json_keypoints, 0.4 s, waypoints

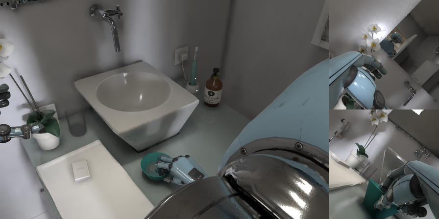R 472 -102 40, 55 8 -83, 80 21 56, 0, tips 20 81 126, 24 97 124, 6 94 121, -9 63 72, -20 61 63. L 483 238 435, 20 -98 -6, -97 -19 -13, 108, tips 16 -23 126, 25 -155 127, 7 -155 127, -11 -156 122, -28 -156 103. Camera -19 269 753, 65 -48 -59, -58 -81 2
{"right": {"points": [405.9, -112.1, 140.0, 464.1, -104.1, 34.9, 480.2, -100.0, 46.1], "thumb": [19.8, 80.6, 126.1], "index": [23.6, 96.5, 123.9], "middle": [5.5, 93.6, 121.2], "ring": [-9.1, 62.7, 71.7], "little": [-20.4, 60.7, 62.7]}, "left": {"points": [459.3, 355.8, 442.4, 420.8, 226.3, 426.7, 545.5, 250.6, 442.9], "thumb": [16.1, -22.9, 126.3], "index": [24.9, -155.3, 127.3], "middle": [6.5, -155.1, 127.3], "ring": [-11.4, -155.8, 122.4], "little": [-28.0, -155.7, 103.1]}}

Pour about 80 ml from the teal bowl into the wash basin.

{"right": {"points": [406.5, -112.1, 136.8, 464.5, -104.4, 31.6, 480.7, -100.2, 42.7], "thumb": [21.6, 98.8, 118.3], "index": [22.4, 86.1, 119.9], "middle": [5.2, 85.8, 117.0], "ring": [-9.4, 63.7, 71.7], "little": [-19.6, 60.7, 62.7]}, "left": {"points": [458.9, 355.4, 442.9, 420.4, 225.9, 427.1, 545.0, 250.1, 443.3]}}
